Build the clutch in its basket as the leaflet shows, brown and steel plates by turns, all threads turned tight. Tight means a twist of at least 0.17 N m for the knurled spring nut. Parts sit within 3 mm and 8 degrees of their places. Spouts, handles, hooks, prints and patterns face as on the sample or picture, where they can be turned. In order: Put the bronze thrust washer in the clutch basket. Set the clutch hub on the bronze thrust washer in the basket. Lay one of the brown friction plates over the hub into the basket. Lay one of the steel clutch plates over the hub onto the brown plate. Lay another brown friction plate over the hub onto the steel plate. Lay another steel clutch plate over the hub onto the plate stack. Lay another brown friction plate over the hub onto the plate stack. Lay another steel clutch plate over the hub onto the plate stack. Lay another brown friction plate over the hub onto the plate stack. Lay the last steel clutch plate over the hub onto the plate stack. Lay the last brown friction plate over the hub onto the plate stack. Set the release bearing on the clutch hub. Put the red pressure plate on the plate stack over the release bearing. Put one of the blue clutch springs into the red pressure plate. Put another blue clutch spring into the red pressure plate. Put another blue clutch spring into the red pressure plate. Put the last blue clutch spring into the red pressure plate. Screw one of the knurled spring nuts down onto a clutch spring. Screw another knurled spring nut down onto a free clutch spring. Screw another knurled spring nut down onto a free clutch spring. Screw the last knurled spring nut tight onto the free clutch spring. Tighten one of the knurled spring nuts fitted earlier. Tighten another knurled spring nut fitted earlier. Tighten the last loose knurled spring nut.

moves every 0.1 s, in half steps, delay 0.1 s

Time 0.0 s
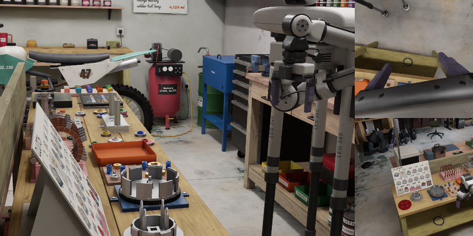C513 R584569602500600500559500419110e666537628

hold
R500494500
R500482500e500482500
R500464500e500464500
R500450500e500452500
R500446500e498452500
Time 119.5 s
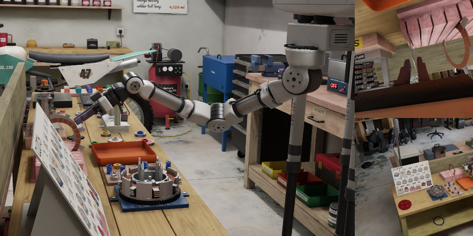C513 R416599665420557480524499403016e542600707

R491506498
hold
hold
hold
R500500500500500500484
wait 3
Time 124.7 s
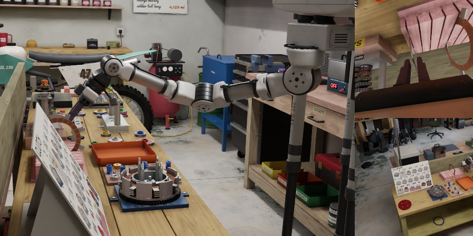C513 R411597664440578486523500403016e527580700

R500500500
R500500500500500500484
hold
hold
hold
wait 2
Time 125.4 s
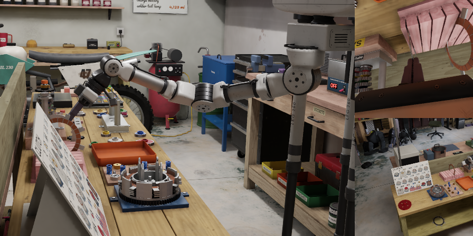C513 R410597664440578486523500403001e527580700

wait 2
R500492500
R502482500
R502460500500500502500
R508444500499500504500
R528440507498498511500
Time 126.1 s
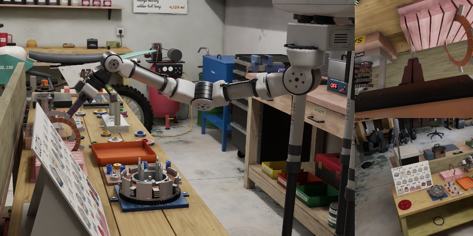C513 R411592664439578486523500403001e527578700

R552454514498498519500
R578474523495498527500e571574569
R597490525495498534500e594598571
R608498527494496538500e612614559
R609498525494496538500e618616537
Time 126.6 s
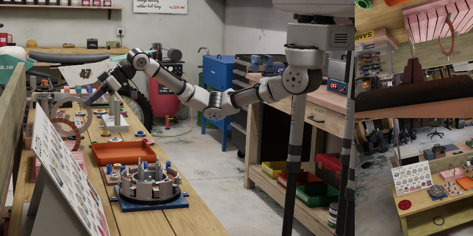C513 R428584669424563483524502403001e539590712

R606498521495496538500e618610517
R602498508499494535500e610600498
R586502480510492529500e583578485
R570504451521490522500e553554479
R554508426530490518500e526534478
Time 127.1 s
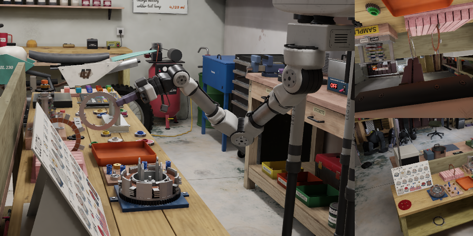C513 R452583669410539479527511404001e566615716

R548510415534488516500e511520482
R545510409537488513500e498512482
R544508407537488513500e492508483
R544508407535488513500e487506484
R545508409536488515500e483502485
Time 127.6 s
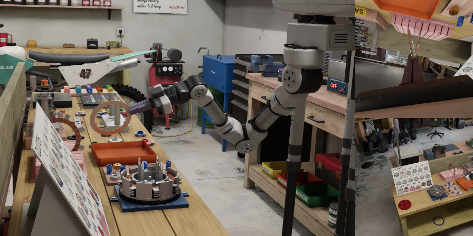C513 R464585648408533481533543416001e569621711

R545508409536488515500e476498484
R545508409536488515500e470492482
R543508410535488513500e461488479
R542508408537488513500e454484475
R544508407537488513500e449482470
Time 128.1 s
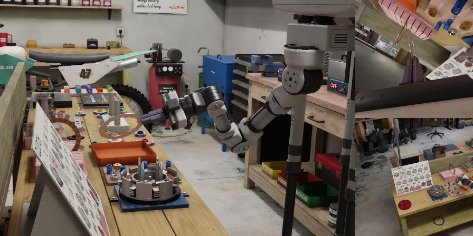C513 R476587625406528481533571438001e562620707

R547508409536488515500e446480464
R545508409536488515500e443480459
R545508409535488513500e441476449
R544508407535488513500e439474441
R544508407536488515500e442472434
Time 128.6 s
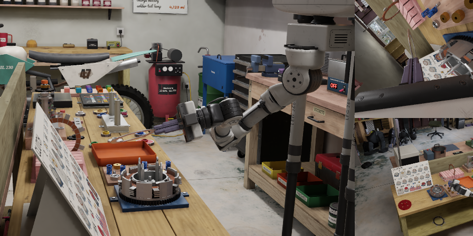C513 R487589602405523480529590467001e548615697

R544508407536488515500e444472428
R543508412535488513500
R539512421531490512500
R532514436526492509500
R520514459516494507500
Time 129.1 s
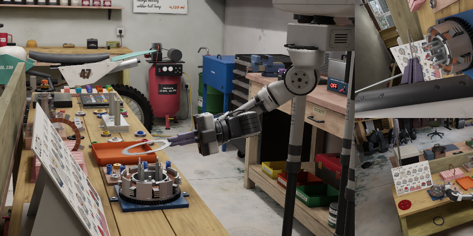C513 R498592580404518477519598498001e535609679

R509512482507498505500
R503508495
R500504500500500500500
R500500500
hold
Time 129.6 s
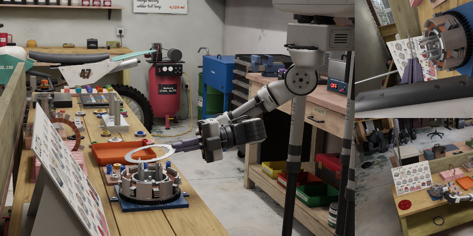C513 R500594576404517476517598504001e533608674

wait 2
R500506500
R500516500
R500530500
R500538500
R500540500
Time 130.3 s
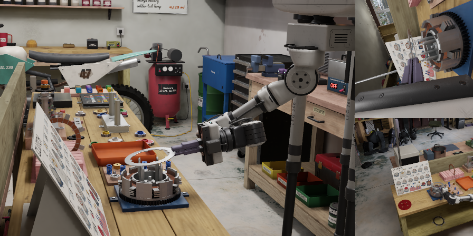C513 R500597576404517476517598504001e534609675

R500536502500500500500e506504509
R500530502
R500522500
R500520500
R500518500
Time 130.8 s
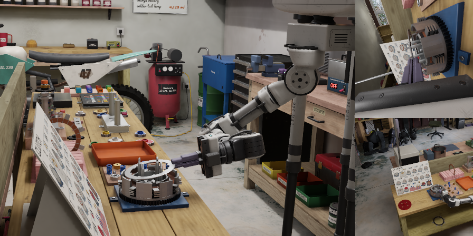C513 R500605576404518476517598504001e536611677

R500514500
R500508500
R500504500
hold
hold
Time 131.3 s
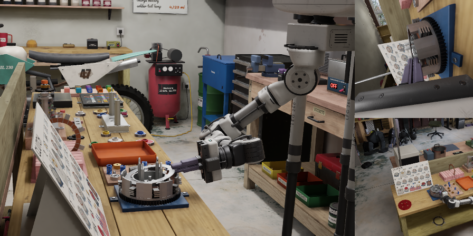C513 R500609576405518476517598504001e537611678

hold
R500500500500500500510
R500500500500500500506
hold
hold
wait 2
